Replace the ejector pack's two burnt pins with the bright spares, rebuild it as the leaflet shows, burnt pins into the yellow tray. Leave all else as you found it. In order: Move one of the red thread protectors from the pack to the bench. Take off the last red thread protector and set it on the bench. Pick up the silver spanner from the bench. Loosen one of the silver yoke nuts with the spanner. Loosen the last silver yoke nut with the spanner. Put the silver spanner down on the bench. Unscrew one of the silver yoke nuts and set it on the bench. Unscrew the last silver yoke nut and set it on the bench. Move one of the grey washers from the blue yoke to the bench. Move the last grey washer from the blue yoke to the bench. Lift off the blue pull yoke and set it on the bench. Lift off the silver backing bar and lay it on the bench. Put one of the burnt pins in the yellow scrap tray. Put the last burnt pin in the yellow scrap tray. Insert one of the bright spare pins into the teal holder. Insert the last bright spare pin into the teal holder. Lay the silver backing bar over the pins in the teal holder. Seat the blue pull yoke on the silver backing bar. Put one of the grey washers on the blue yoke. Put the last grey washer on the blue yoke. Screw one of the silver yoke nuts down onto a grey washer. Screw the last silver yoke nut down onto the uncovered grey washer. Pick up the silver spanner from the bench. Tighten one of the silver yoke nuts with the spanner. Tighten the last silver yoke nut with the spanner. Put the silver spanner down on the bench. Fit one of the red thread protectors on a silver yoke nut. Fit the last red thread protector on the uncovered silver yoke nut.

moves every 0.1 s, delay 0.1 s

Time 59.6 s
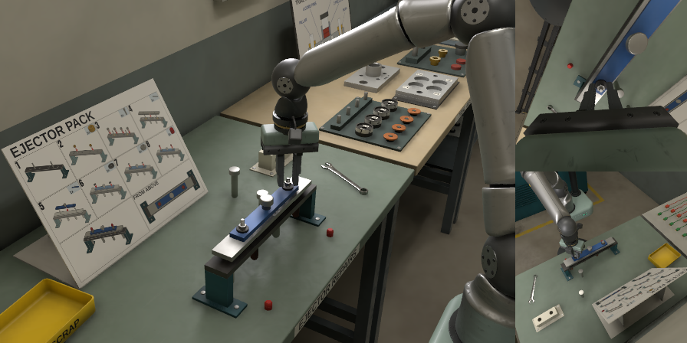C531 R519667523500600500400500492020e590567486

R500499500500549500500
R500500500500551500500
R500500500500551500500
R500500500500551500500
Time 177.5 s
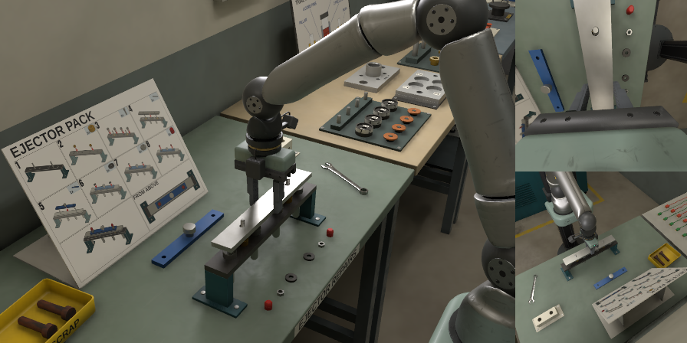C531 R507670503503600498585496448044e572562467

R500506500501500502500
R500503500502500502500
R500500500
R500499499
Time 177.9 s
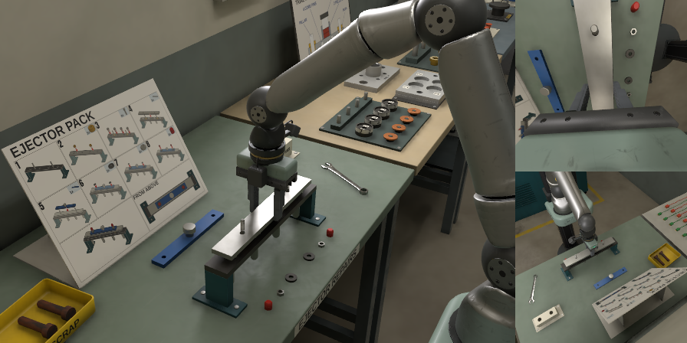C531 R507674503500600500586500448044e572562468

hold
hold
R501497500
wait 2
R500497500
R500500500500500500514
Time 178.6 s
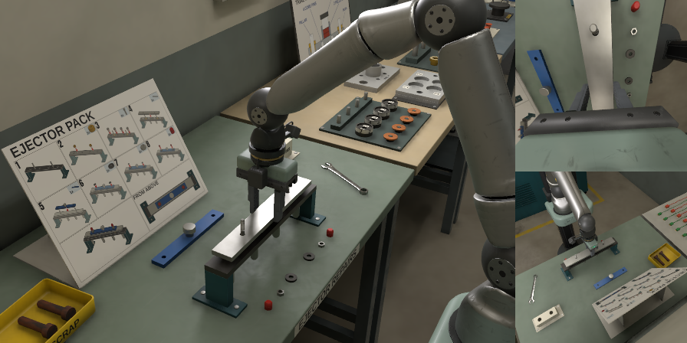C531 R507674503500600500586500448044e572562468

hold
hold
hold
R500498499
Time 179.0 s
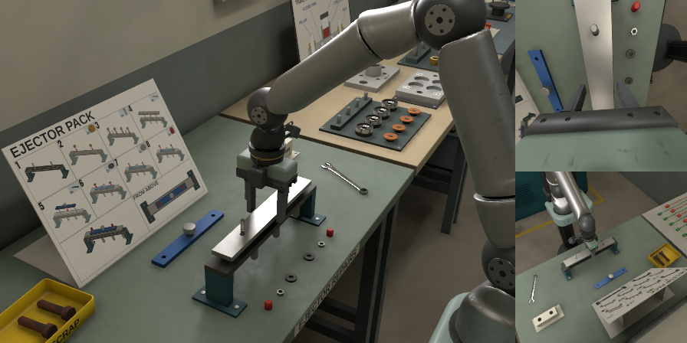C531 R507674503500600500586500448058e571562468

R500492499
R497488501
R490488504
R479492507e492507510
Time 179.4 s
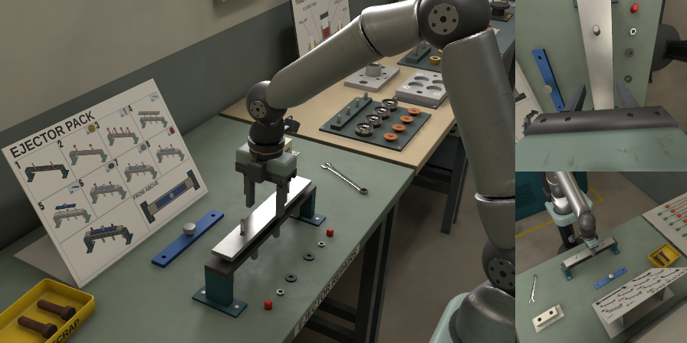C531 R506670504500600500586500448058e572562467

R467497511
R460503515500500500488
R456508514
R457512514
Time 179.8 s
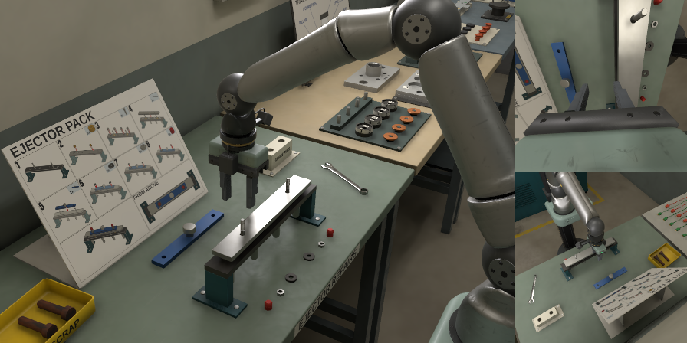C531 R491670509500600500586500448046e565567473

R458516515
R460521514
R464525512
R473525509
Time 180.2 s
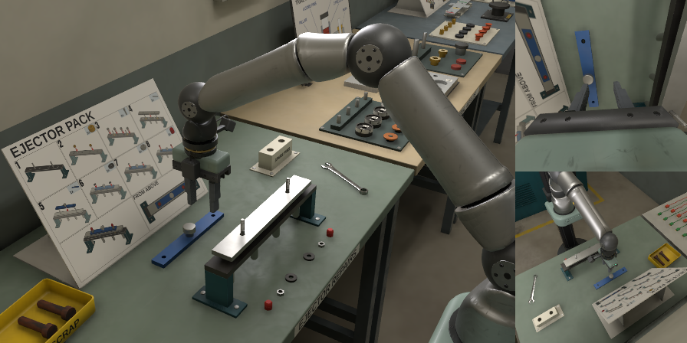C531 R473678515501600500586499448046e550581479

R484523506
R493516503
R498507501
hold
